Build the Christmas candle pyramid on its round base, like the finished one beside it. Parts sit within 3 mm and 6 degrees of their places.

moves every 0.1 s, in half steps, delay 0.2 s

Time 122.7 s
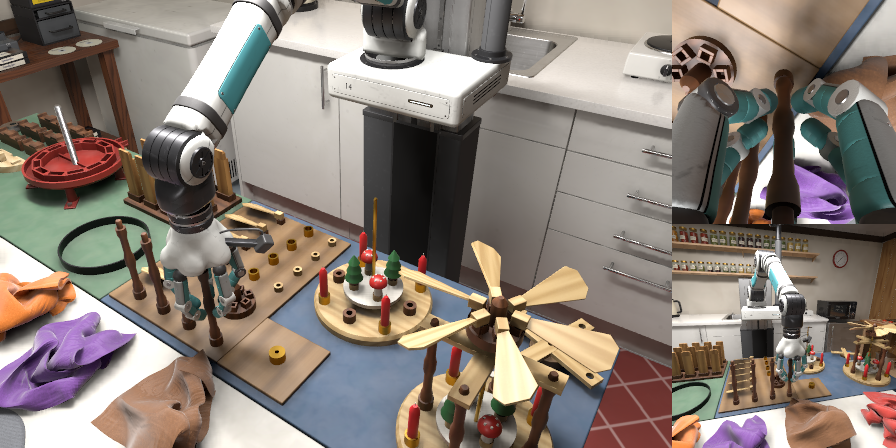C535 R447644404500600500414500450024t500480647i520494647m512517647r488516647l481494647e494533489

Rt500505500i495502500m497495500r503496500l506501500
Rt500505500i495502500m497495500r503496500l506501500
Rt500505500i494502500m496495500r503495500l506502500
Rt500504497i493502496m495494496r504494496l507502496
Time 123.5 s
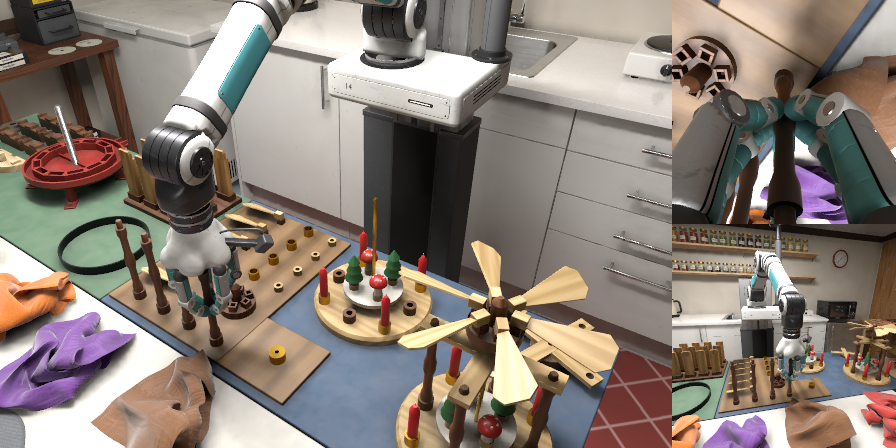C535 R447644404500600500414500450009t500487646i512496646m508510647r492510646l488496647e494533489

hold
hold
R501498504
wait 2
R501490504
R503480505
R513468506
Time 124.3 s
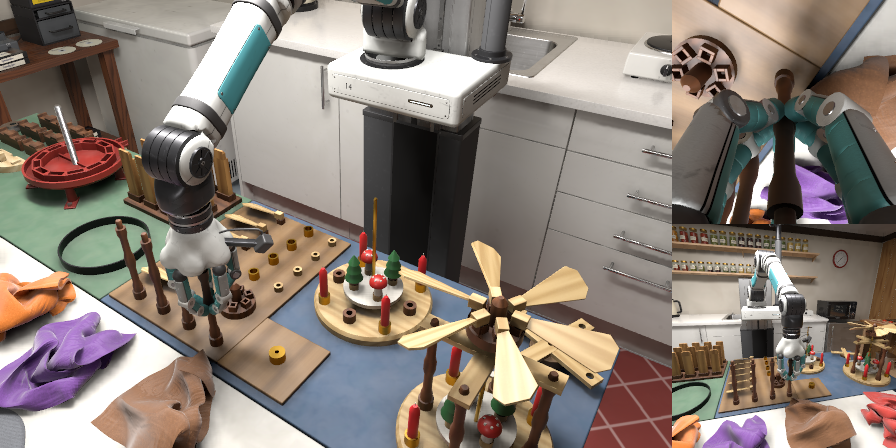C535 R447644404500600500414500450009t500488646i512497646m508510646r493510646l489496646e494533489

R525460507
R552456513
R579458516
R595460517
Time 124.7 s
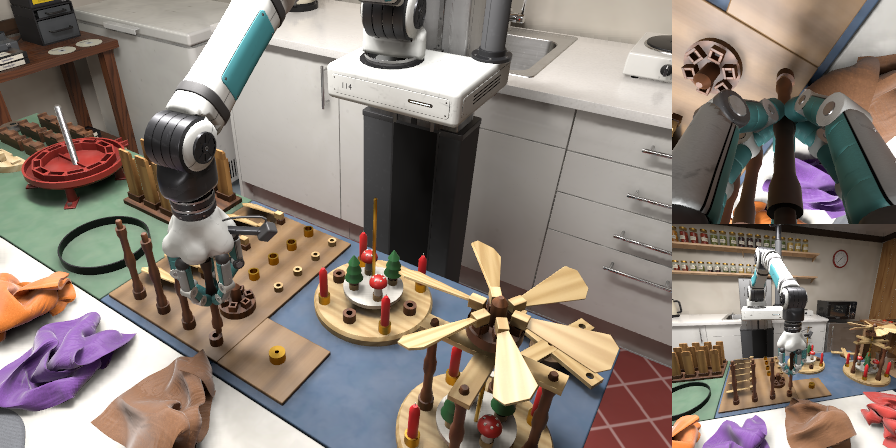C535 R451637404500600500414500450009t500488646i512497646m508510646r493510646l489496646e498526492

R601462518
R604464521
R604464521
R605462519
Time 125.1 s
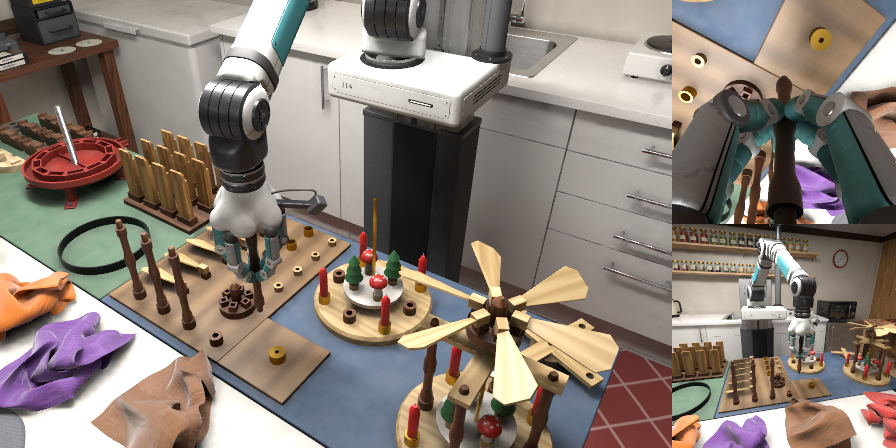C535 R472628408500600500414500450009t500488646i512496646m508510646r493510646l489496646e509513497

R605462519
R604464521
R604464521
R605462519
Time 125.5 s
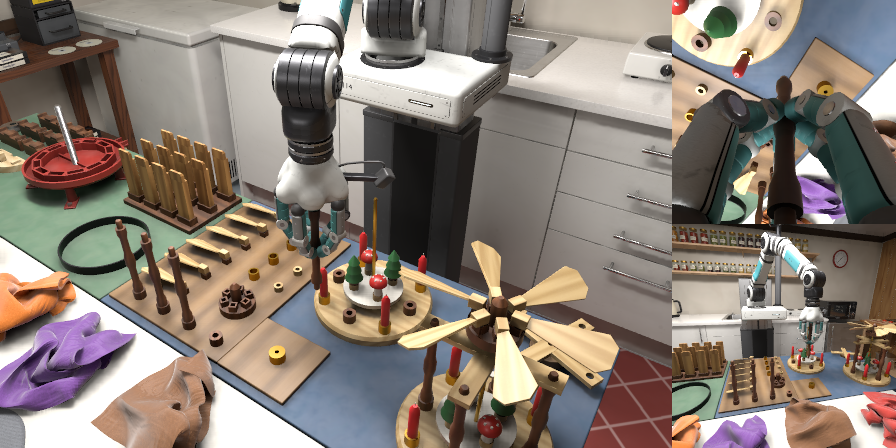C535 R494620411500600500414500450009t500488646i512496646m508510646r493510646l489496646e520504504

R603464519
R595478519
R580500517
R551538512
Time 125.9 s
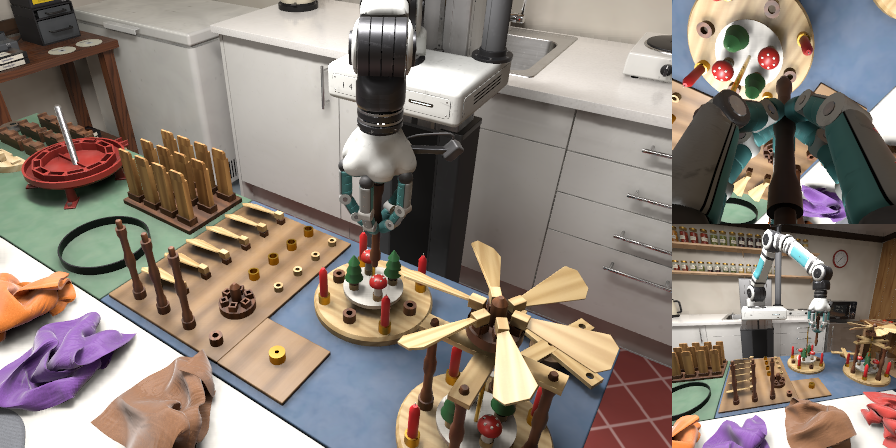C535 R517612415499600500414500450009t500488646i512496646m508510646r493510646l489496646e529499510

R525574507i468508474l531512473
R509592505
R501590504
R498568506
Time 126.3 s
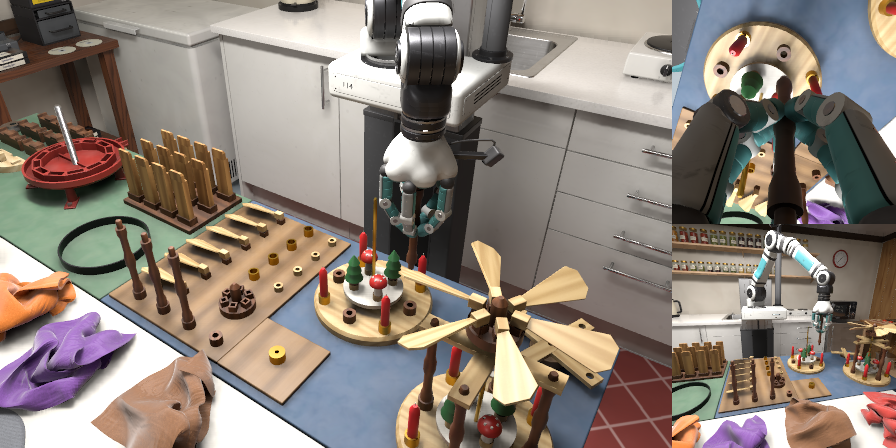C535 R527623416500600501414500450009t500488646i512496646m508510646r493510646l488496646e531503504

R500540506
R501516504
hold
hold
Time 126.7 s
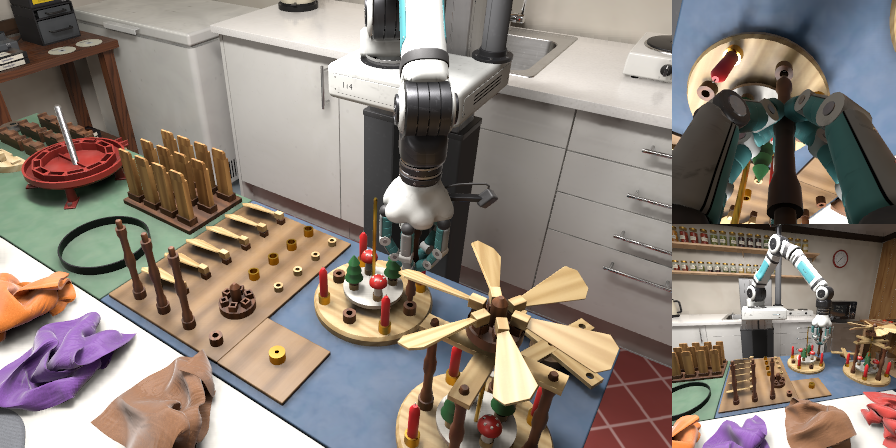C535 R527636416500600501414500450009t500488646i512496646m508510646r493510646l488496646e531507500

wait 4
R501502504
R501504504498500499500
R500506506
R499506504
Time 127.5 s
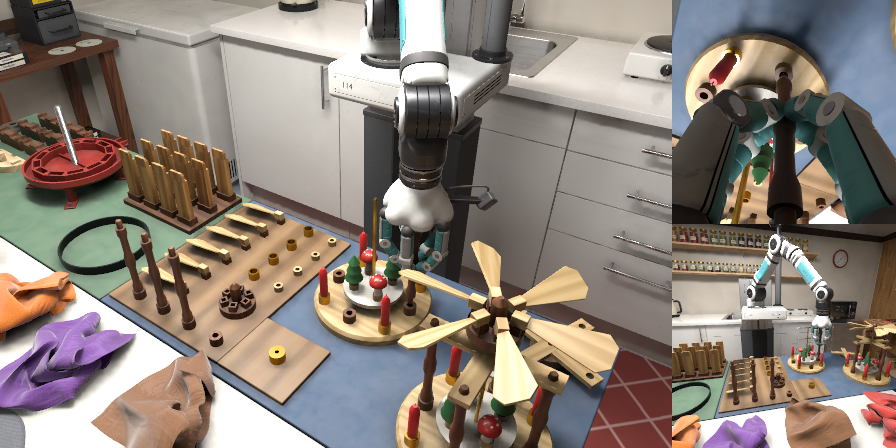C535 R527636416500600500414500450009t500488646i512496646m508510646r493510646l488496646e531507500

R501506504
R501506504
R501506504
R501506504
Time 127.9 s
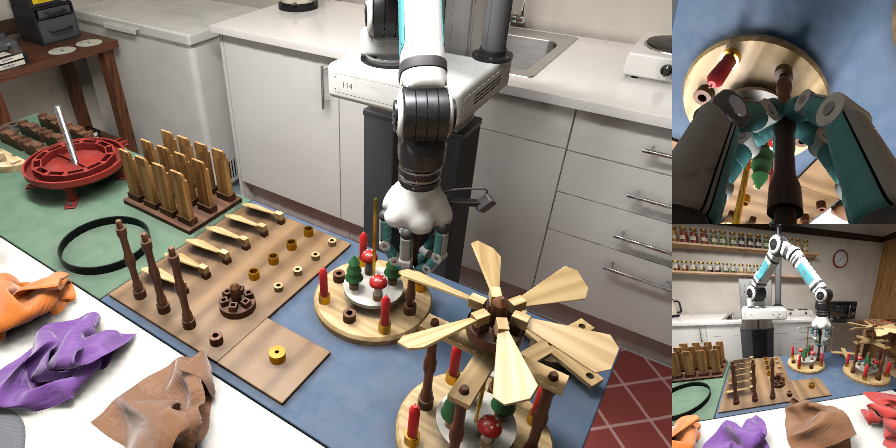C535 R527637417500600500414500450009t500488646i512496646m508510646r493510646l488496646e531507499

R501506502
R499508502
R499510502r518474475l532511473
R501512504
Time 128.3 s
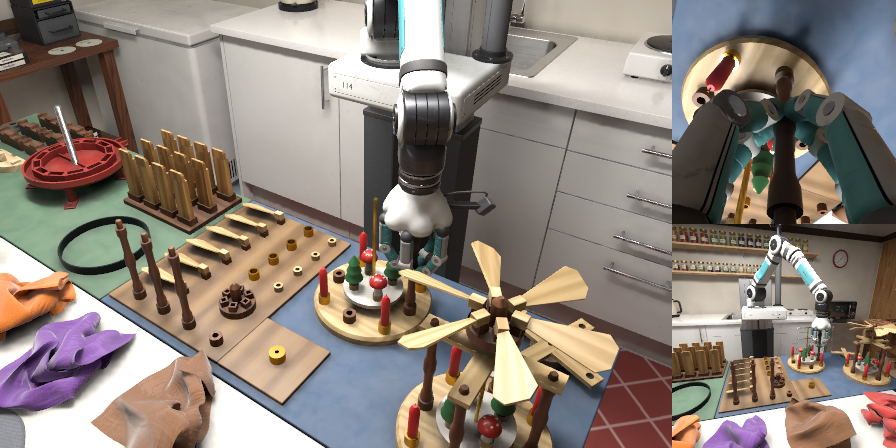C535 R527639417500600500414500450009t500488646i512496646m508510646r493510646l488496646e531508498

R501510504
hold
hold
Rt500520487i472507478m482477478r516477479l528510478
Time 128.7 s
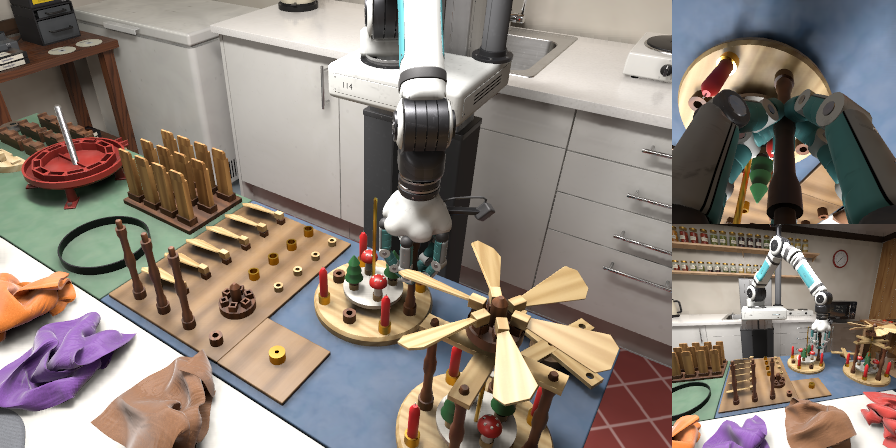C535 R527641417500600500414500450009t500488646i512496646m508510646r493510646l489496646e531509498

Rt500509495i487503492m492489492r507489492l513504492
Rt500499500i500500501m500499500r501500500l501500500
Ri501500500m501500500r500501500l499500500
Rm500500499
Rt500500499i500500499m500500499r500500499l500500499
Rt500498499i501499499m501501499r499501499l499500499
Rt500494499i505498499m503505499r496505499l493498499
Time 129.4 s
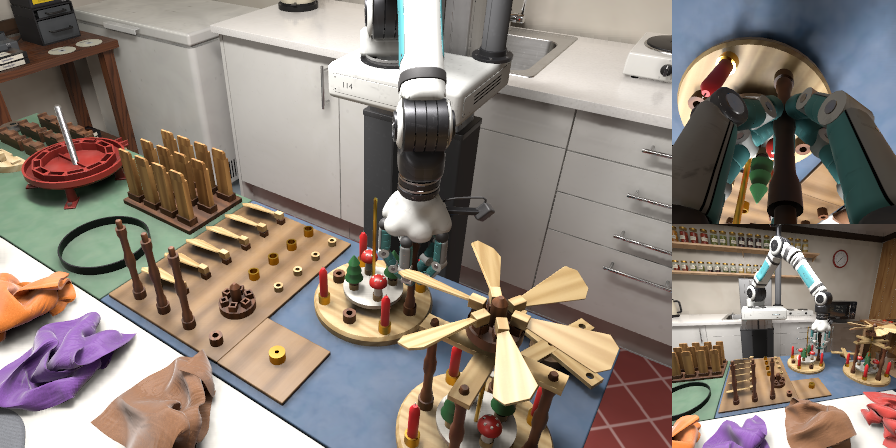C535 R527641417500600500414500450014t500485646i515496647m509512647r491512647l486495647e531509498

Rt500492500i507497499m504507499r495507499l491497499
Rt500495501i506498500m503505500r496505501l493498500
Ri503499501r498502501l497499501
hold
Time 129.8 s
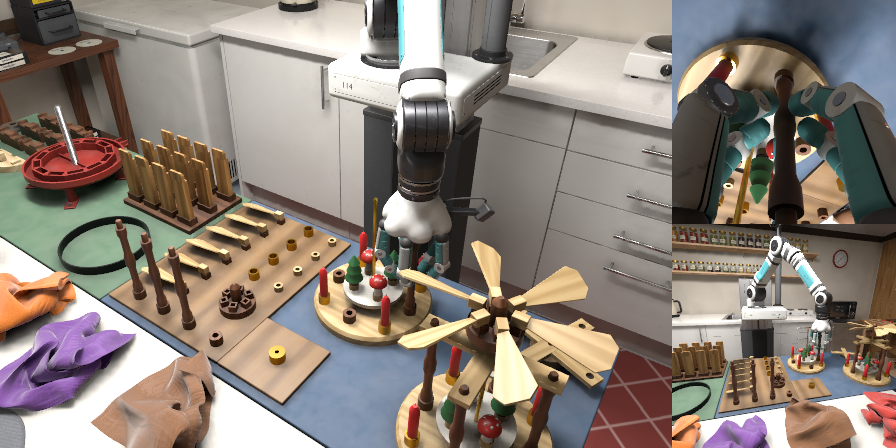C535 R527641417500600500414500450027t500478646i520493646m513517646r487518646l479493646e531509498

hold
Rm500500501
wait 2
R501490504
R501474504
R501450502
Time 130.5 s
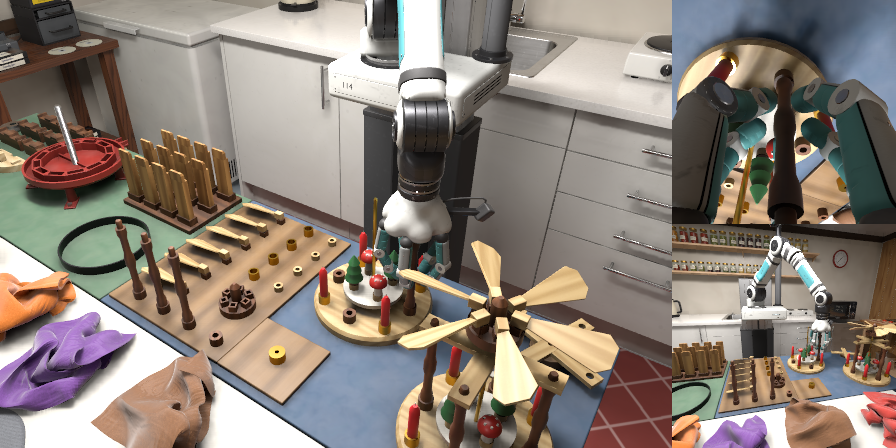C535 R527641417500600500414500450028t500478647i521493647m513518647r487518646l479493647e531508498

R501428502
R501416504
R499412504
R493414502
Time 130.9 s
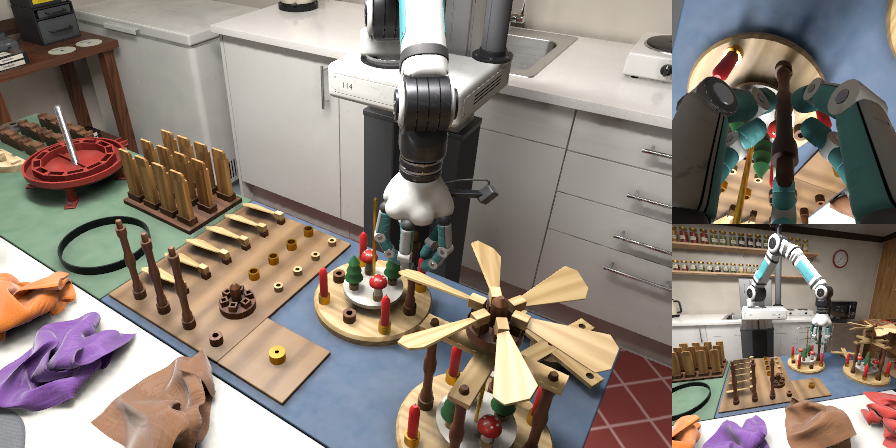C535 R527629417500600499414500450028t500478647i521493647m513518647r487518646l479493647e531502505

R485418502
R460442503
R431470501
R407492498
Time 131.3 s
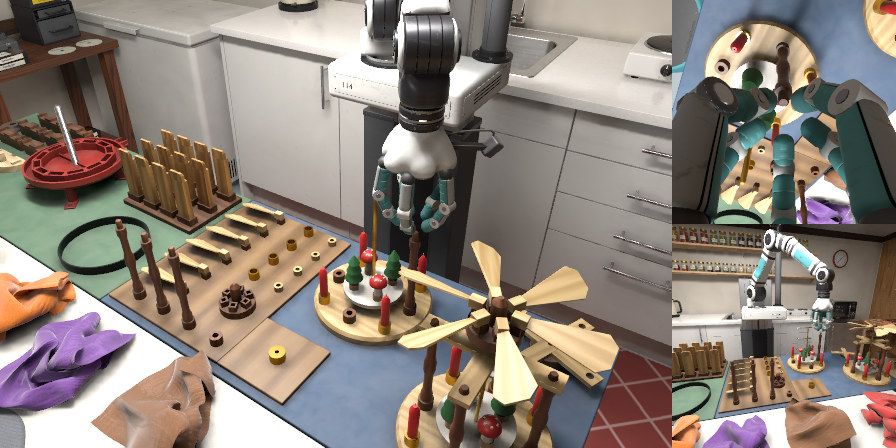C535 R525613416500600499414500450028t500478647i521493647m513518647r487518646l479493647e530498511

R396506499
R394510501
R393510503
R394510501
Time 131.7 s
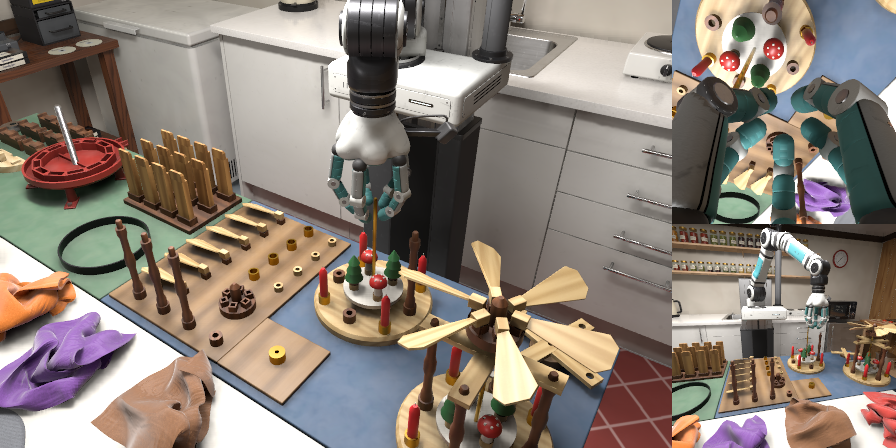C535 R504610416501600500414501450028t500478647i521493647m513518647r487518646l479493647e522499510

R394512501
R392510500
R392508500
R394510501
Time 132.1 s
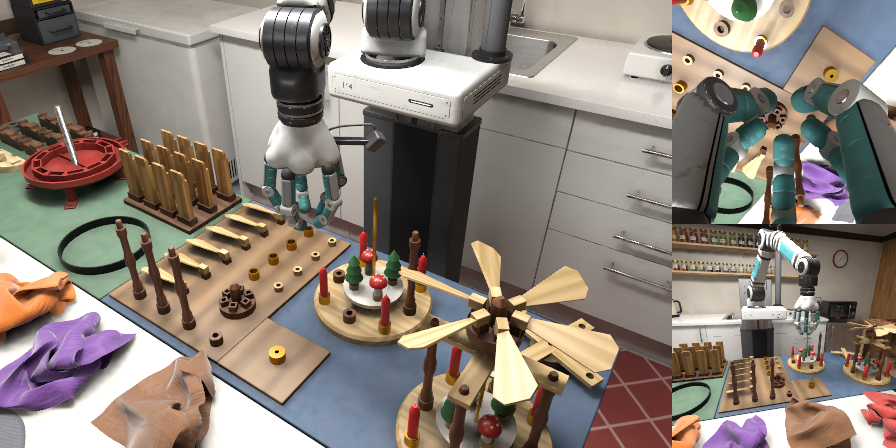C535 R480612415501600500414501450028t500478647i521493647m513518647r487518646l479493647e512504507

R396510501
R394510501
R394510501
R402514501
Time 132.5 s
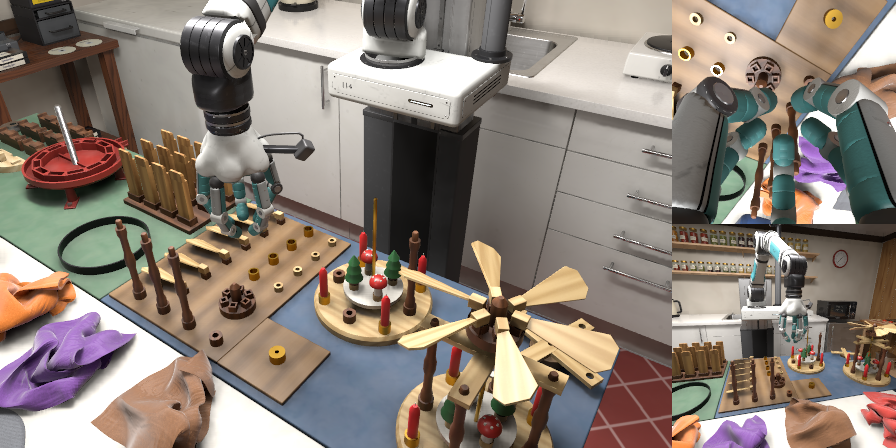C535 R460614414501600500414501450028t500478647i521493647m513518647r487518646l479493647e504509504

R416516503
R443518504
R470516504
R490510505
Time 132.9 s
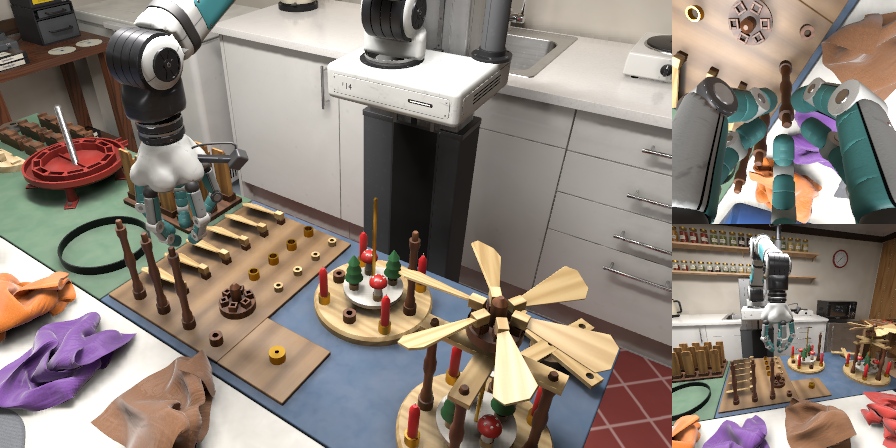C535 R438616414501600500414501450028t500478647i521493647m513518647r487518646l479493647e494519500

R499504504
hold
hold
R503500505502500501500
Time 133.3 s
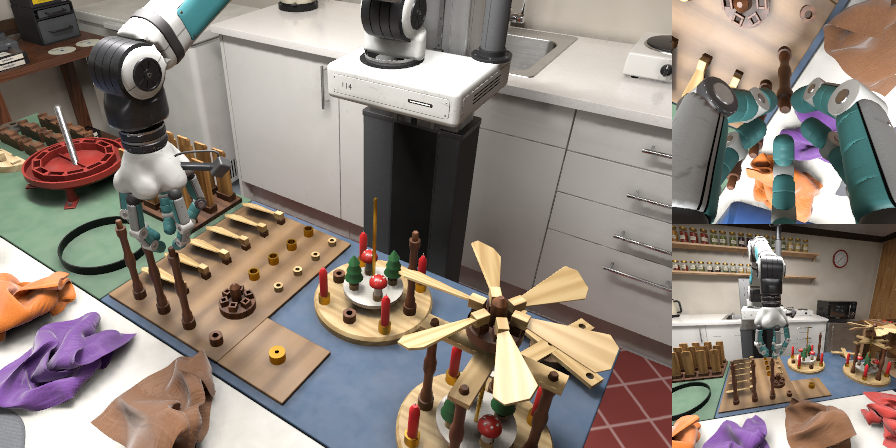C535 R434619414500600500414500450028t500478647i521493647m513518647r487518646l479493647e491521499

hold
R501508504
R501526504
R501548504
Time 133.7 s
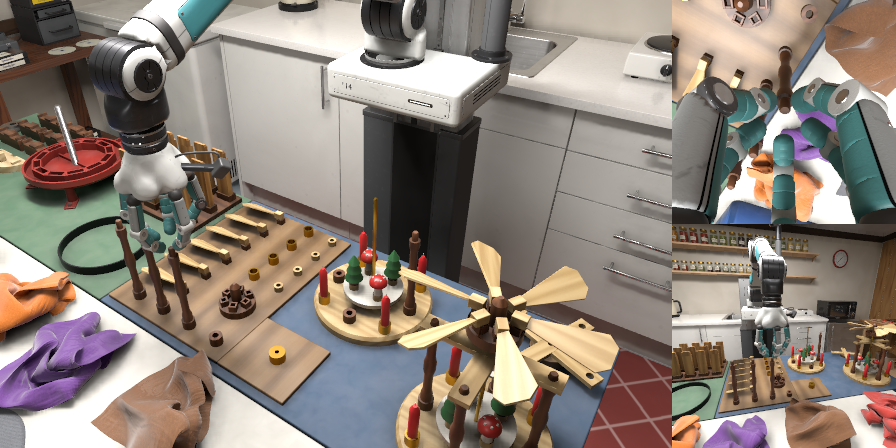C535 R434620414500600501414501450028t500478647i521493647m513518647r487518646l479493647e491522498

R501568504
R501580504
R501580504
R503566505
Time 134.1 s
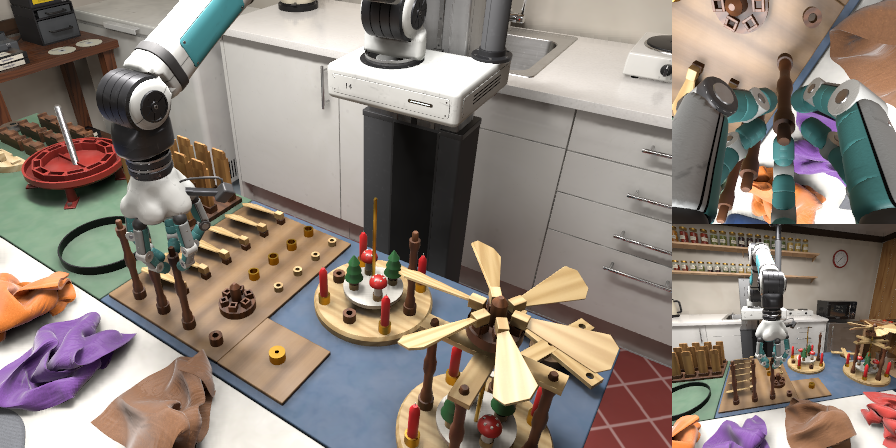C535 R434633413500600501414501450028t500478647i521493647m513518647r487518646l479493647e489528495

R503544505
R501522504
R501508504
hold
